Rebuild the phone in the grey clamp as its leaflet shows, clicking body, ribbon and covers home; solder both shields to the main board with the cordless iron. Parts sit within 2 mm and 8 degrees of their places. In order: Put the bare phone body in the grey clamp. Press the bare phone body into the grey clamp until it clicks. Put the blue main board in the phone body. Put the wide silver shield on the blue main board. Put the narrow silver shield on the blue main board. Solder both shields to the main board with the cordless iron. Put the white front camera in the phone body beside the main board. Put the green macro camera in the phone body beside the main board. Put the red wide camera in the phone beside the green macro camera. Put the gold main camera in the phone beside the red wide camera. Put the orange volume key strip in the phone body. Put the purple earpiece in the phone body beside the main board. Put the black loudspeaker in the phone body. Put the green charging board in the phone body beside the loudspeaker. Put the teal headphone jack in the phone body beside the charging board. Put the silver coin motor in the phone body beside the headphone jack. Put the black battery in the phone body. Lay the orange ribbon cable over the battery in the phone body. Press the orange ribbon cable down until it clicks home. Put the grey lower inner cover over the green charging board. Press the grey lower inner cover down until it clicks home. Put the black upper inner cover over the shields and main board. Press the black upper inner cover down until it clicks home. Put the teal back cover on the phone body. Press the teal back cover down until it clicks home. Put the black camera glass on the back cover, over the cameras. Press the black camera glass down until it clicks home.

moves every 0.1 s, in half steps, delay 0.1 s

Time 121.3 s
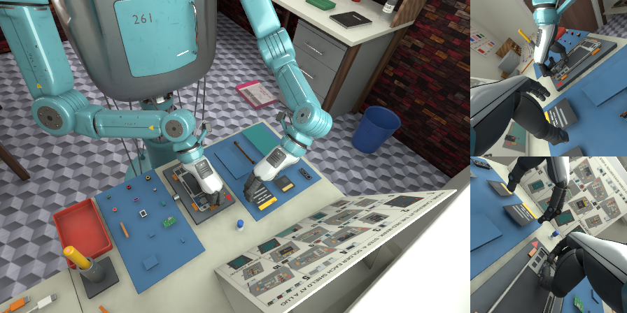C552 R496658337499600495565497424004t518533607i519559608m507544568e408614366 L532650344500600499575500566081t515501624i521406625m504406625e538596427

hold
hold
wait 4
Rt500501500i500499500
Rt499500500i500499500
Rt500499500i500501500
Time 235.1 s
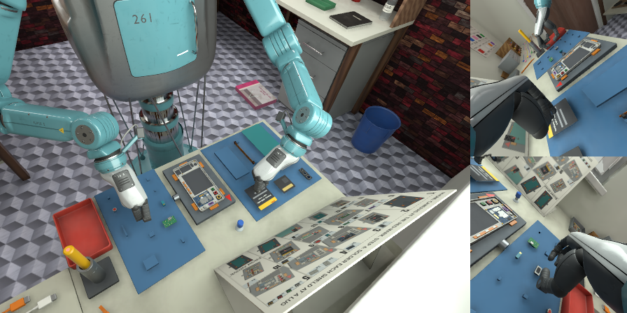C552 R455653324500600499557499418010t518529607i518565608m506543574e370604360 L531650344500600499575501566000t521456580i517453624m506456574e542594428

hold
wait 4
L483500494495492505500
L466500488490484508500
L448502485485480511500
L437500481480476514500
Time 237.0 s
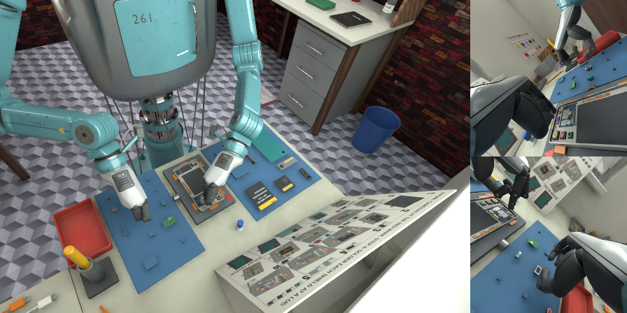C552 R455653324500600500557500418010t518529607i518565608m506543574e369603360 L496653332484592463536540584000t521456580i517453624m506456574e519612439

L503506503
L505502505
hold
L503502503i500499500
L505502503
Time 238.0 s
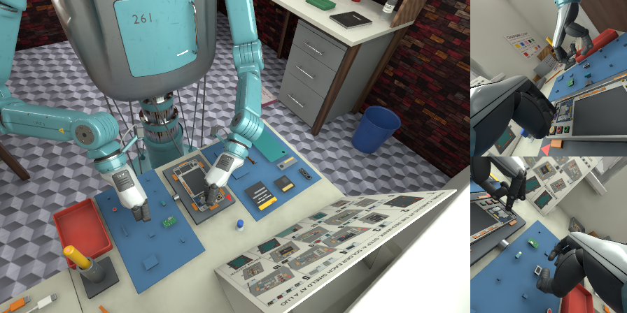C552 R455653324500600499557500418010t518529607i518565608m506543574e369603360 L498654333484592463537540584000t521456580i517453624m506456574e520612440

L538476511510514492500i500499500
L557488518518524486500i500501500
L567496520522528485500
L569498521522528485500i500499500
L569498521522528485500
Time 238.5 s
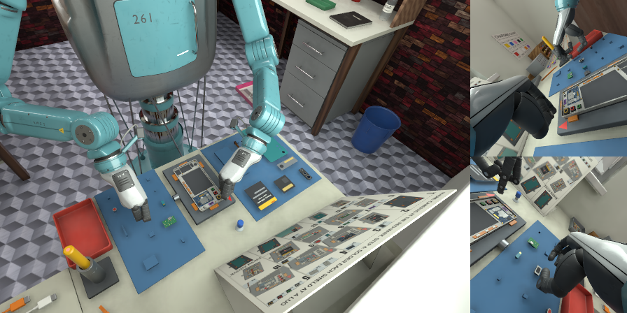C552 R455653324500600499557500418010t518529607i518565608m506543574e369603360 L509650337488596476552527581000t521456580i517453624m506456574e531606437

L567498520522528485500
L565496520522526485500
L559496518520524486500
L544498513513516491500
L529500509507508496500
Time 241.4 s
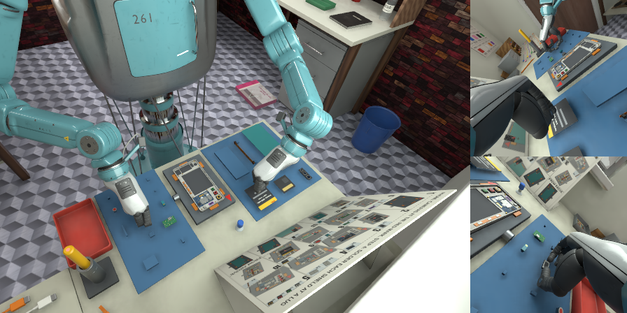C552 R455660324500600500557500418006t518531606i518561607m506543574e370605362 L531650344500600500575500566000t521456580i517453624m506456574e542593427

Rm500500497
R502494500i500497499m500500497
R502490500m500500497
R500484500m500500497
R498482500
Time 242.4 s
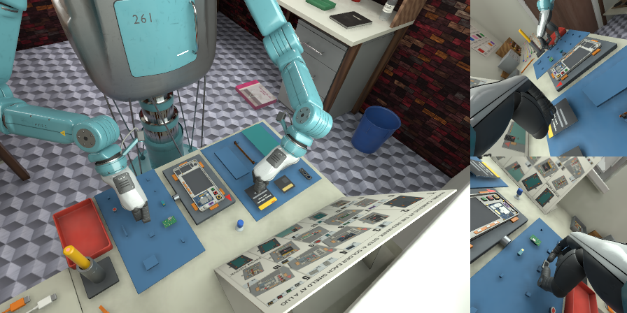C552 R455655324500600500557500418005t518532606i518561608m506543567e369604361 L531650344500600500575500566000t521456580i517453624m506456574e542593427

hold
R504492507 L490500514
R508484516 L479500528
R519488533e512508503 L468502546
R527496550502500500500e521518513 L460502554
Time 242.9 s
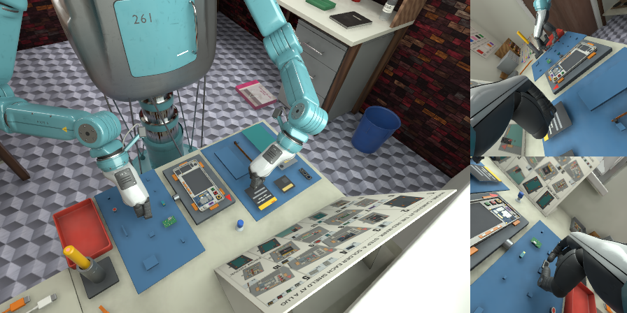C552 R456653326500600499557499418005t518532606i518561608m506543567e370604361 L528650348500600500575500566000t521456580i517453624m506456574e543595431

R536498564e530526528 L460502554
R539500575e537530536 L464500547
R539500575 L473500535
R538500573 L482500522
R536500564500498500500 L491500510
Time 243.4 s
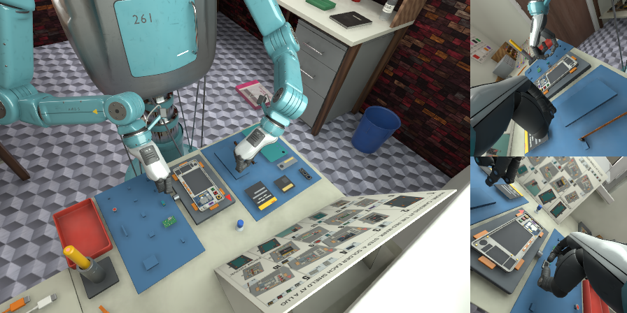C552 R466653344500600500557500418005t518532606i518561608m506543567e378611368 L519650360500600499575500566000t521456580i517453624m506456574e544600444

R530502555
R521510542
R516518529
R509520514
R503516505
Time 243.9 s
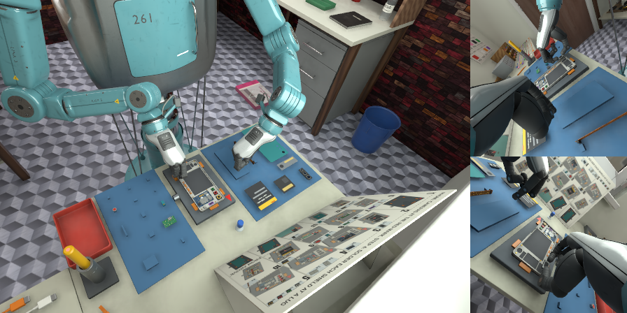C552 R472655356500600500557500418005t518532606i518561608m506543567e385615376 L519650361500600500575500566000t521456580i517453624m506456574e544600446

hold
hold
hold
R500500500
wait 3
R498502500500508500500
R498506501500512500500
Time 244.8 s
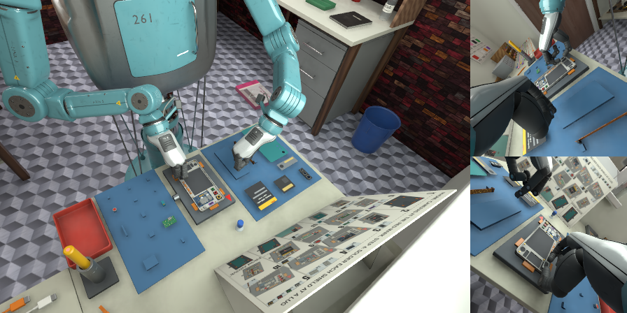C552 R473657356500600500557500418005t518532606i518561608m506543567e385615377 L519650361500600500575500566000t521456580i517453624m506456574e544600446

R500504502500510500500
hold
hold
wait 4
Rt500501499i500498499
Rt501500500i500499500
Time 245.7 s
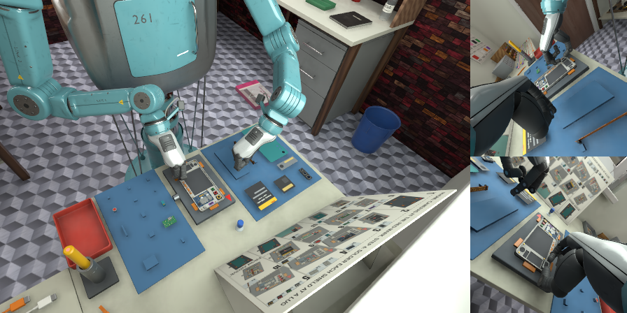C552 R472657357500600500552500415005t518532606i518561608m506543567e386616379 L519650361500600500575500566000t521456580i517453624m506456574e544600446

Rt500499500i500501500
Rt500498500i500502500
hold
Ri500502500m500500503
R499494498t500501500i500499500m500500508
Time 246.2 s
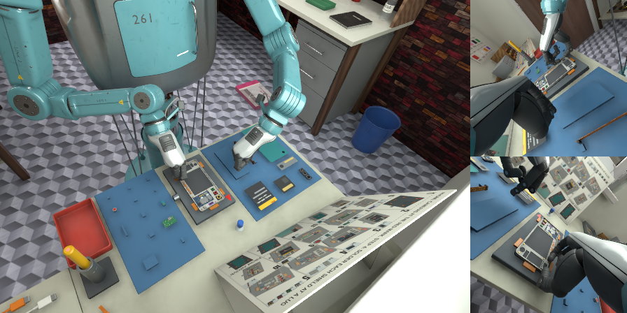C552 R472657357500600500552500415008t518530606i518563608m506543567e386616379 L519650361500600500575500566000t521456580i517453624m506456574e544600446

R499480494t500504499i500497499m500500505
R500476475t500502500i500498500m500500505
R500482449500498500500m500500502e501492461
R501488426t500502499i500498499m500500499e501488447
R501492412500498500500t500501500i500500501m500501500 L500500500
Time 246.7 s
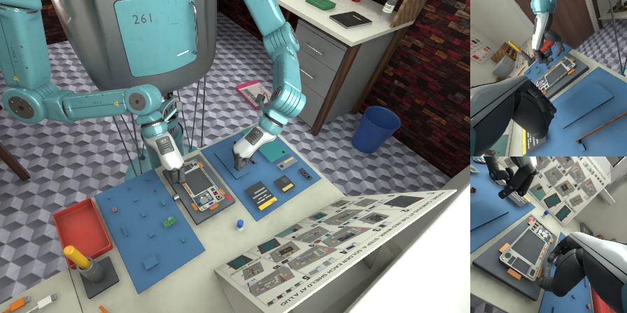C552 R472653349500600500553500415005t518532606i518561608m507543574e386615375 L519650361500600500575500566000t521456580i517453624m506456574e544600446

R499496409500498500500t500501499i500498499m500500499
R500496416500496500500t500500501i500499501m500500502
R499498426t500501500i500498499m500500501
R500500440t500502499i500498499m500500498
R501502455t500501500i500500501m499500500
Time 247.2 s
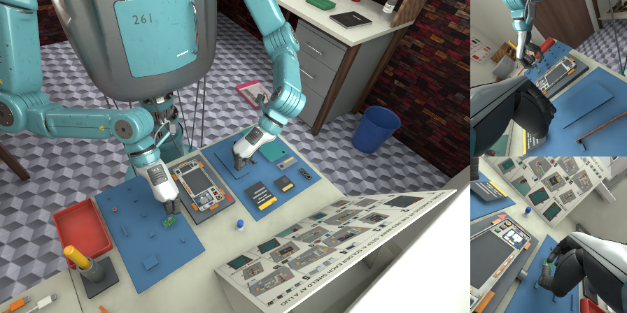C552 R472652327500600500555500416002t518534606i518559607m507543574e387611362 L519650361500600500575500566000t521456580i517453624m506456574e544600446

R502502467i500501501m500500501
R499502479
hold
hold
hold
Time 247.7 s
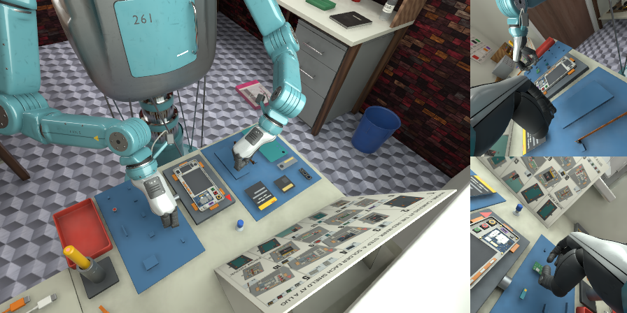C552 R472653321500600500555500416002t518535606i518560608m507543574e388610359 L519650361500600500575500566000t521456580i517453624m506456574e544600446

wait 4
R501512502
R501526502500498500500
R501530502
R500528500
R500522500
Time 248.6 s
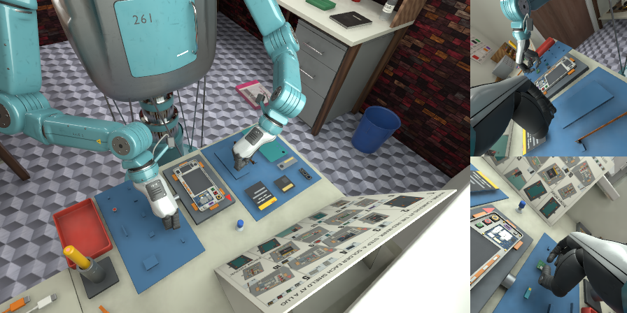C552 R472657321500600500555500417002t518535606i518560608m507543574e388610360 L519650361500600500575500566000t521456580i517453624m506456574e544600446

R500516500
R500508500
hold
hold
Rt500502500i500497500
Rt500504500i501495500
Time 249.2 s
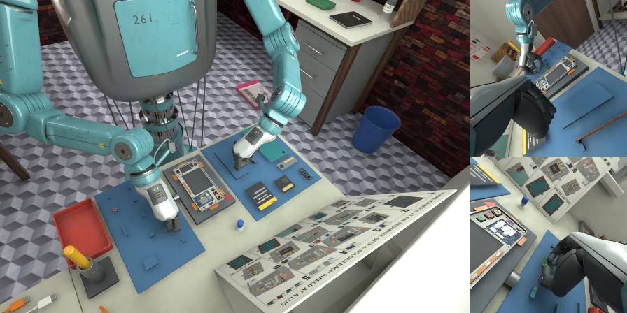C552 R473660321500600500555500417002t518535606i518560608m507543574e388611361 L519650361500600500575500566000t521456580i517453624m506456574e544600446

hold
Rt500498500i501495500
Ri500495500
Rt500500499i500499499m500500499
Ri500499498m500500497
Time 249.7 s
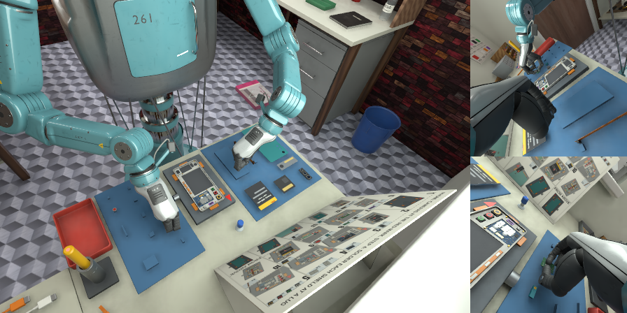C552 R473660321500600500555500417000t518535606i519553608m507543574e388611361 L519650361500600500575500566000t521456580i517453624m506456574e544600446

R500496500t500504499i500498499
R500490500m500500497
R500484500m500500497
R500482500m500500497
R500480500m500500497
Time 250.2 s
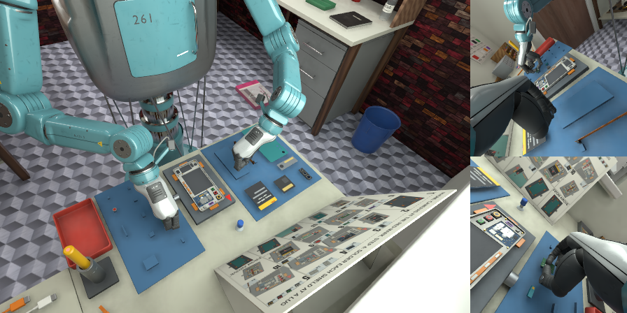C552 R472658321500600500555500417000t518536607i519553608m507543570e388611361 L519650361500600500575500566000t521456580i517453624m506456574e544600446

R500484500i501497498m500500497
R500490500
hold
R500500500
hold
R501500502
R502492509
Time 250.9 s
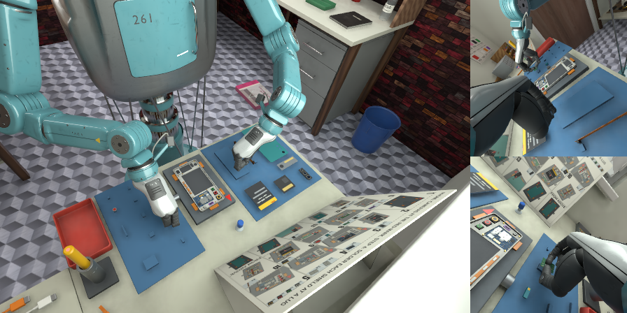C552 R472655321500600500555500417000t518536607i519553608m507543567e388610360 L519650361500600500575500566000t521456580i517453624m506456574e544600446

R503486521500502500500e498500501
R506488543
R508494562500502500500
R511500581500502500500
R511500589500504500500
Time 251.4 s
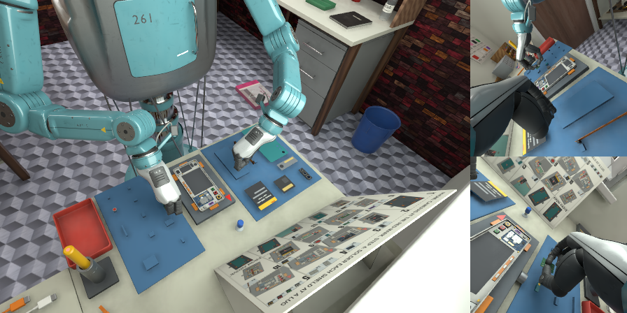C552 R474653330500600500554500416000t518536607i519553608m507543567e388612363 L519650361500600500575500566000t521456580i517453624m506456574e544600446

R513500592500504500500
R512500587
R512500579500502500500
R510502570
R508510553
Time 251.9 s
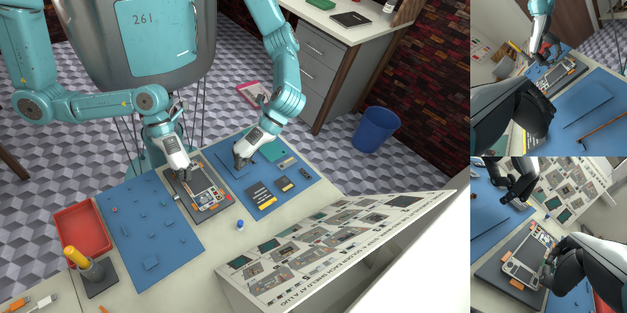C552 R477653353500600500552500415000t518536607i519553608m507543567e391616377 L519650361500600500575500566000t521456580i517453624m506456574e544600446

R505516538
R502518519
R501516506e499500498
R500510500
hold
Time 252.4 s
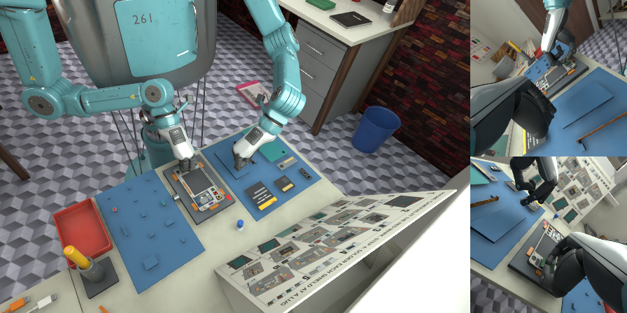C552 R478656362500600500552500414000t518536607i519553608m507543567e392617382 L519650361500600500575500566000t521456580i517453624m506456574e544600446

hold
hold
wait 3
R500504502500502500500
R499506504
hold
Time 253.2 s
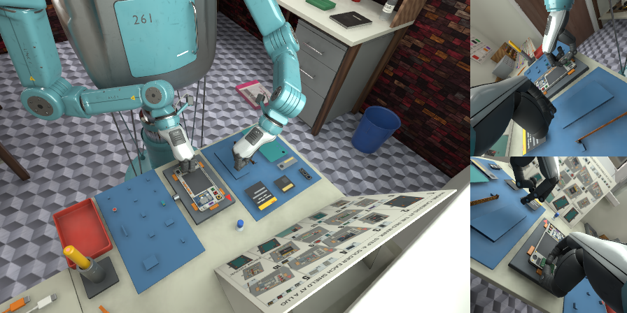C552 R478658362500600500551500414000t518536607i519553608m507543567e392617382 L519650361500600500575500566000t521456580i517453624m506456574e544600446

hold
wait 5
Rt501502499i500499499
Rt500501500i500499500
Rt500499500i500501500
Rt500498500i500502500
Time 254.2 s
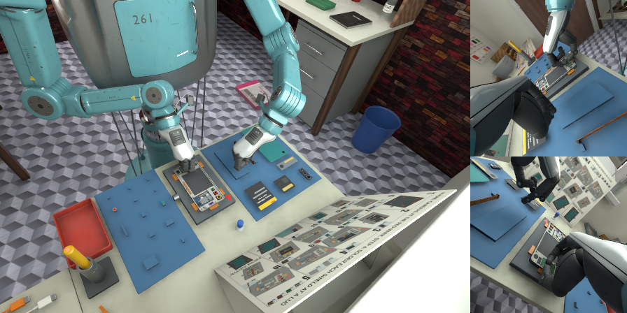C552 R478658362500600500551500414000t518536607i519553608m507543567e392617382 L519650361500600500575500566000t521456580i517453624m506456574e544600446

Rt500497500i500503500
Ri500502500
R499492498t500495500i500505500
R496478491t500494502i499508500m500500504
R489474469t500496500m500500506
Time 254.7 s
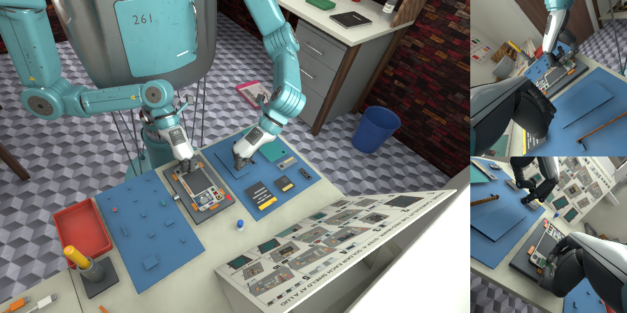C552 R478656362500600500551500414004t518532606i519558608m507543567e392617382 L519650361500600500575500566000t521456580i517453624m506456574e544601446

R478480437500498500500t500499500
R469488416500496500500t500501499m499500504
R466492410500496500500e463478442
R469496416500496500500
R472498427i499500499
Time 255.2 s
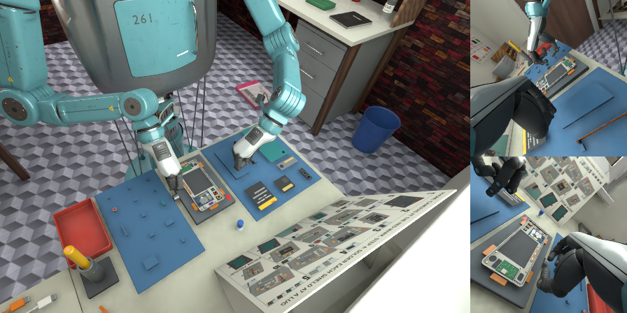C552 R471652343500600500553500415009t518530606i518564608m506543574e386614372 L519650361500600500575500566000t521456580i517453624m506456574e544600446

R478500445500498500500
R485502461
R491502477
R496502491
hold
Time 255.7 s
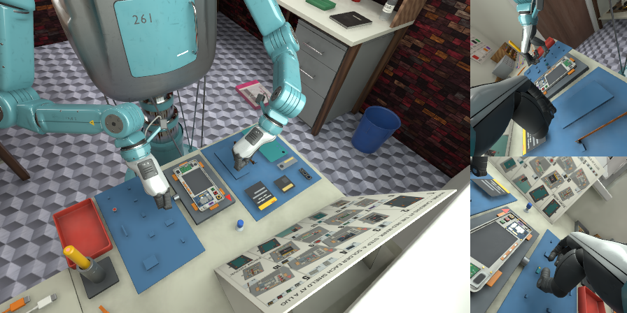C552 R466653332500600500554500416008t518530606i518564607m506543574e380610365 L519650361500600500575500566000t521456580i517453624m506456574e544600446

R500500500
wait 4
L483500502495494503500
L464502506488486507500
L446502512483480510500
L433500513480474514500
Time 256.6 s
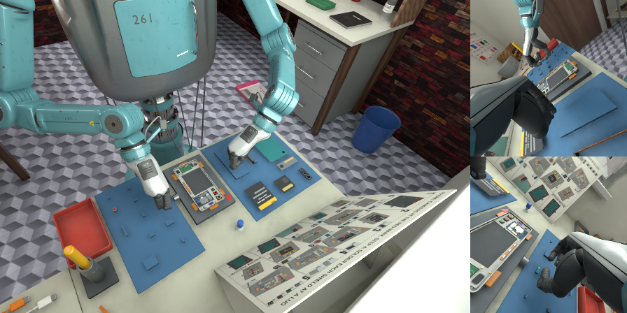C552 R466653332500600500554500416008t518530606i518564607m506543574e380610365 L514650362497600494570507571000t521456580i517453624m506456574e543602449

L429500512478472515500
L429502512477474517500
L427502511477474517500
L427502511478474515500
L432504510483478512500
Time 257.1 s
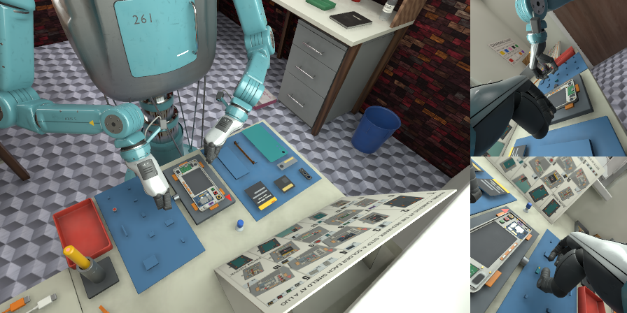C552 R466653332500600500554500416008t518530606i518564607m506543574e380610365 L494650364486595472548531582000t521456580i517452624m506456574e530612464

L439508506485482511500
L455516499
L472522495
L489518495500500500500
L497512497
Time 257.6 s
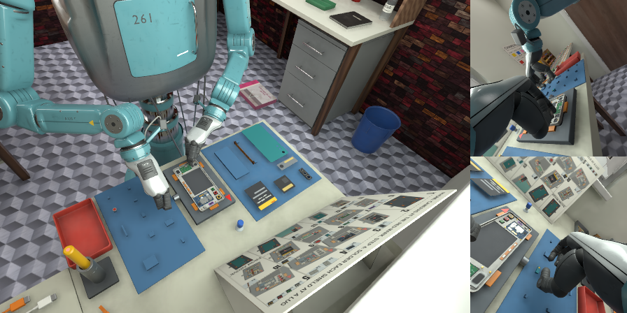C552 R466653332500600500554500416008t518530606i518564607m506543574e380610365 L482653364484591463537540584000t521456580i517452624m506456574e515616471

L497506497
L495502497
L497500497
L497502497
L497502497
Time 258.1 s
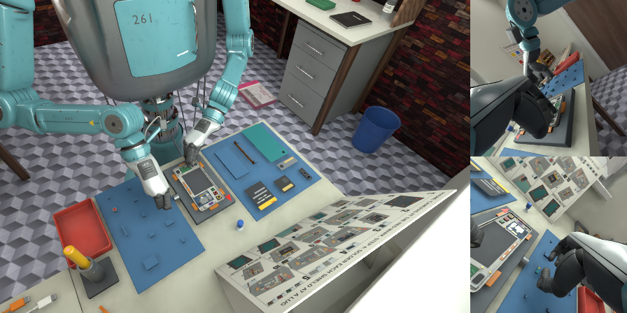C552 R466653332500600500554500416008t518530606i518564607m506543574e380610365 L481655363484591463537540584000t521456580i517452624m506456574e514617471

L497500497
L497500497i499497501
L498498500
L504486501
L513476499i500502500
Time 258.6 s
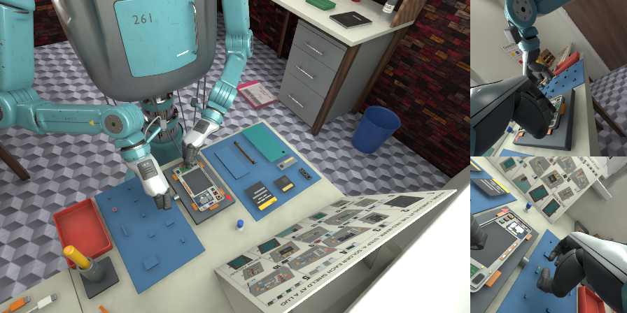C552 R466653332500600500554500416008t518530606i518564607m506543574e380610365 L480654363484592463537540584000t521456580i517450625m506456574e513617470

L534478496508508494500
L555488495515518489500
L567494494518524486500i500501500
L569498494520524486500
L569498494520524486500
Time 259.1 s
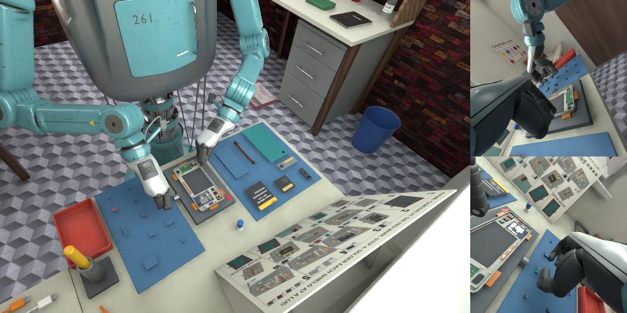C552 R466653332500600500554500416008t518530606i518564607m506543574e380610365 L493650362488596474551528581000t521456580i517452625m506456574e526613464

L567498494520524486500
L567496494520524486500
L567498496520524486500
L561498496517522488500
L550498496514518491500
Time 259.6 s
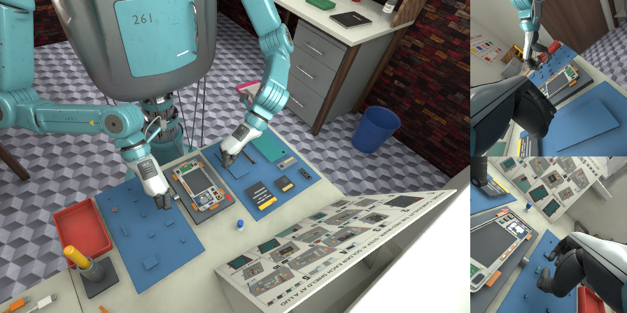C552 R466653332500600500554500416008t518530606i518564607m506543574e380610365 L511650362497600494570507571000t521456580i517453624m506456574e542604451

L538498497510510494500
L525498498505504497500
L513500499
L506500499
hold
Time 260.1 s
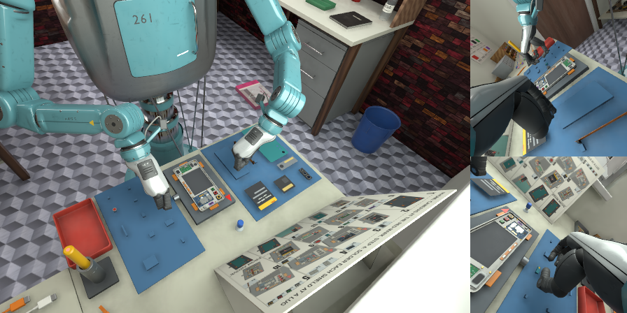C552 R466653332500600500554500416008t518530606i518564607m506543574e380610365 L519650361500600500575500566000t521456580i517453624m506456574e545600445

hold
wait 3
R500512500
R500524500500500502500
R500530500
R500530500
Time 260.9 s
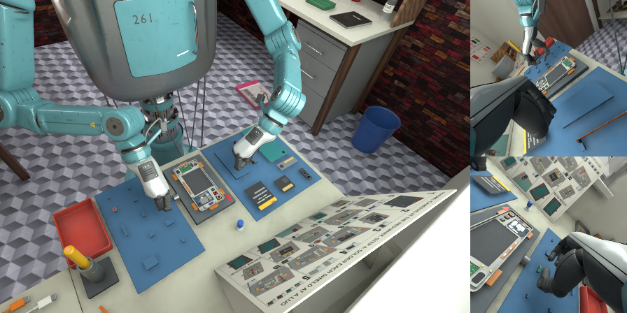C552 R466655332500600500554500416008t518530606i518564607m506543574e381611365 L519650361500600500575500566000t521456580i517453624m506456574e545600446

R500524502
R500516502
hold
hold
hold
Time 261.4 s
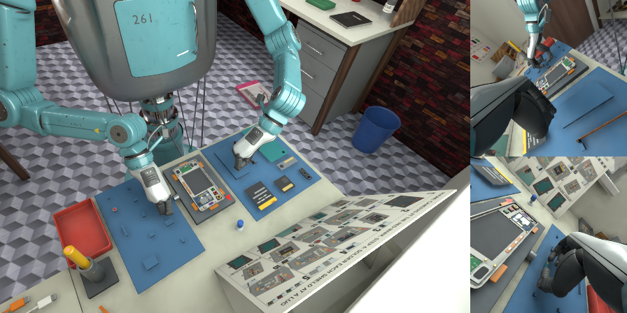C552 R466660332499600500554500416008t518530606i518564607m506543574e381611367 L519650361500600500575500566000t521456580i517453624m506456574e545600446

Rt500503500i500498500
Rt500505500i500495500
hold
Ri501495500
Ri501495500
Rt500498499i500499499
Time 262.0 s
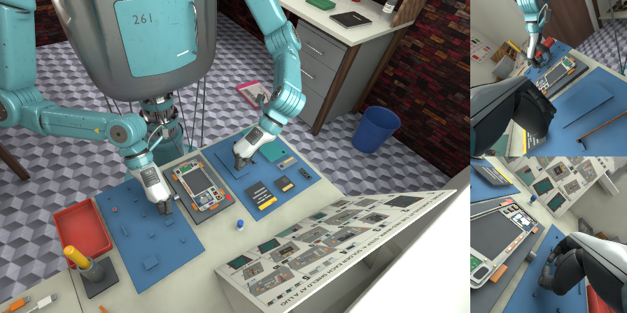C552 R466660332500600500554500416002t518534607i518560608m506543574e381611367 L519650361500600500575500566000t521456580i517453624m506456574e545600446

Rt500500498i500498498m500500498
R500502500m501500497
Rt500503499i500497499
Rm500500497
Rm500500497
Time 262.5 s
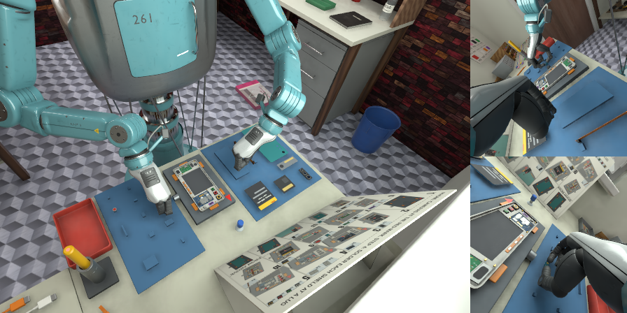C552 R466660332500600500554500416003t518533606i518559607m507543571e381611367 L519650361500600500575500566000t521456580i517453624m506456574e545600446

R500496500t500502499m500500497
R500490500
R500484500m500501498
R500482500
R500482500
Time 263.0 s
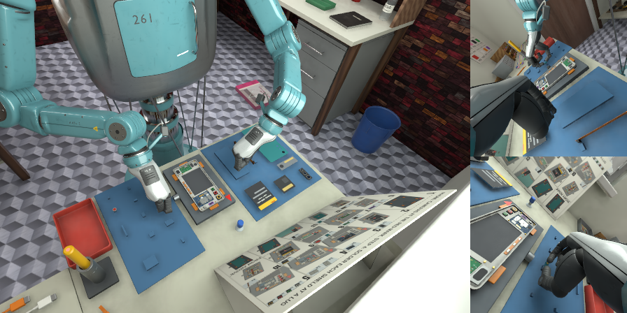C552 R466658332500600500554500416003t518533606i518559608m507544567e381611366 L519650361500600500575500566000t521456580i517453624m506456574e545600446

R500484500
R502490500
hold
R500500500
hold
R500498502
R506492510
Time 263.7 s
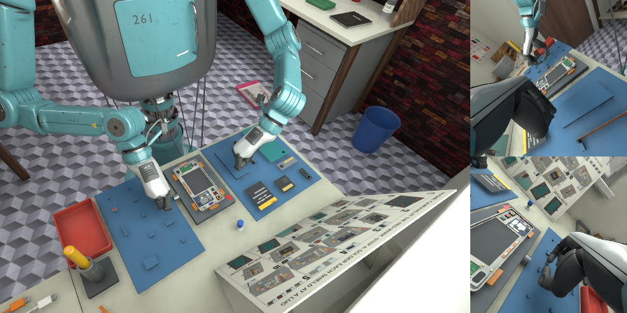C552 R466655332500600500554500416003t518533606i518559608m507544566e381611366 L519650361500600500575500566000t521456580i517453624m506456574e545600446

R511486523e508502502
R522488544
R532494563
R538500579
R541500586
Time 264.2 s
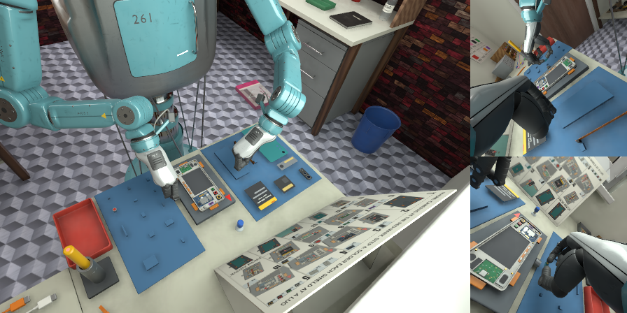C552 R471653341500600500554500416003t518533606i518559608m507544566e385613369 L519650361500600500575500566000t521456580i517453624m506456574e545599446

R538500581500498498500
R534502570
R528508556e526508527
R519514542
R511518521
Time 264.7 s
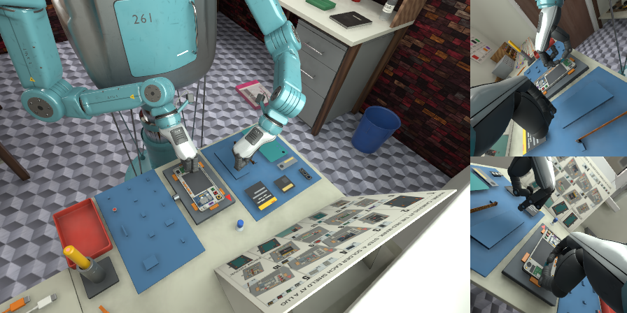C552 R480654361500600500555500416003t518533606i518559608m507544566e394617380 L519650361500600500575500566000t521456580i517453624m506456574e545599446

R504520509
hold
hold
hold
hold
hold
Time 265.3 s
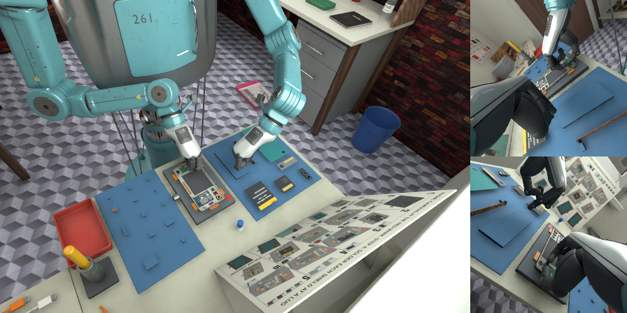C552 R482657364500600500555500416003t518533606i518559608m507544566e395618382 L519650361500600500575500566000t521456580i517453624m506456574e545599446

hold
hold
R500504500500506500500
R500506502500510500500
R500504502
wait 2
